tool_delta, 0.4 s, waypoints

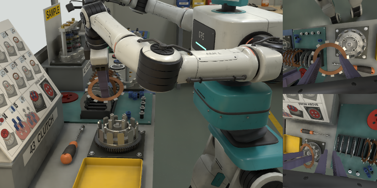R -163 337 1124, -1 96 -27, 5 27 96, 17. L -115 374 998, 4 93 37, 7 36 -93, 65. Base. Camera 549, 0 37 93, 100 0 0

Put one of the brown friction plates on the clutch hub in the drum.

R504506534469501500500 L526548506468496509503
